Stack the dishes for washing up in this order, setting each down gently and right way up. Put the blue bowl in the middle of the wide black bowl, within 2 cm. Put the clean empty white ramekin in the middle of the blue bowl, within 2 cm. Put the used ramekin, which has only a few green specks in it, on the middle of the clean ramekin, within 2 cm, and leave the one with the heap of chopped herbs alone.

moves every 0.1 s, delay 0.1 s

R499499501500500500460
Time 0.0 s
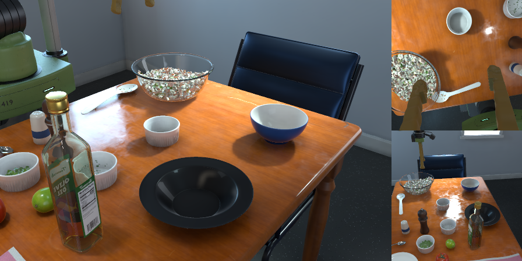C529 R463548499500600500436500423096e338440557

R505501501500500500460
R514505501500500500460
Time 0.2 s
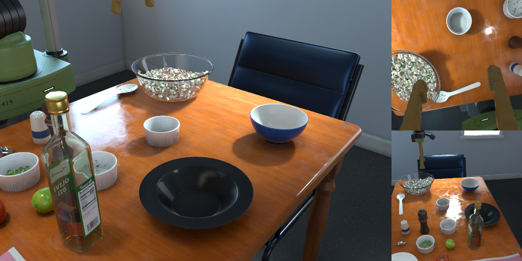C529 R463548499500600500436500423096e338440557

R525511500499500501460
R534515500498499501460
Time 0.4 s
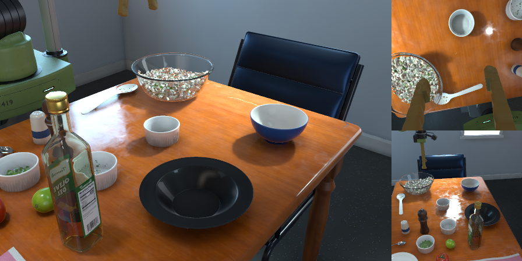C529 R467550499499600500436499423082e341439556

R541518499497498502462
R544519499496498502500
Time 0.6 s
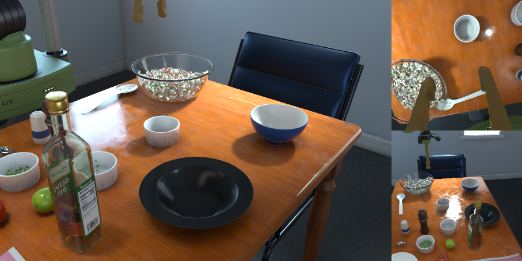C529 R478554499497600497437496422060e354439550

R546520500496498503500
R546520500495498503500
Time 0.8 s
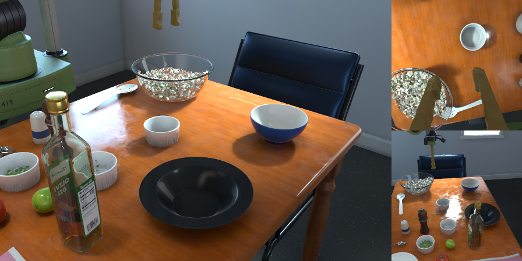C529 R486558499496600495438493422047e360440549

R546521499495498503500
R545520499495498503500
